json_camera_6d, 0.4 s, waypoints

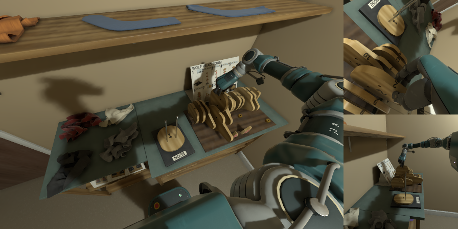R 294 -132 690, 7 33 94, -92 38 -6, 11, tips 15 33 124, 24 59 126, 6 59 125, -10 42 56, -22 41 51. Base. Head -20 53. Camera 718, 0 -59 -80
{"arm": {"position": [0.294, -0.132, 0.690], "rotation": [0.379, 0.862, -0.335, -0.922, 0.382, -0.062], "gripper": 0.011, "thumb": [0.015, 0.033, 0.124], "index": [0.024, 0.059, 0.126], "middle": [0.006, 0.059, 0.125], "ring": [-0.010, 0.042, 0.056], "little": [-0.022, 0.041, 0.051]}, "base": [0.000, 0.000, 0.000], "head": [-0.351, 0.930]}

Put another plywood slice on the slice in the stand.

{"arm": {"position": [0.290, -0.159, 0.619], "rotation": [0.394, 0.854, -0.339, -0.910, 0.415, -0.009], "gripper": 0.000, "thumb": [0.016, 0.052, 0.117], "index": [0.022, 0.048, 0.122], "middle": [0.006, 0.051, 0.121], "ring": [-0.011, 0.044, 0.055], "little": [-0.022, 0.041, 0.051]}, "base": [0.000, 0.000, 0.000], "head": [-0.350, 0.929]}
